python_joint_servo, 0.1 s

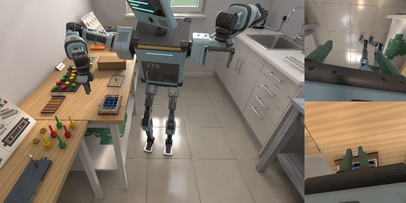R joints -11 113 36 117 -77 78 -61, 427 -387 96, 0 -1 -100, -98 -18 1, 16. L joints 30 129 27 122 -43 90 -140, 332 320 299, 0 0 -100, 0 -100 0, 110. Torso joints 394. Base. Camera 1206 154 675, -78 -15 -60, -19 98 1
right.servo_j([-0.196, 1.966, 0.629, 2.038, -1.342, 1.367, -1.070])
right.gripper.move(0.016)
left.servo_j([0.524, 2.247, 0.463, 2.122, -0.746, 1.569, -2.439])
left.gripper.move(0.110)
torso.move(0.394)
base.move(0.000, 0.000, 0.000)

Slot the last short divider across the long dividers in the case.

right.servo_j([-0.134, 1.841, 0.598, 1.970, -1.397, 1.464, -1.211])
left.servo_j([0.527, 2.249, 0.465, 2.119, -0.744, 1.573, -2.440])
torso.move(0.393)
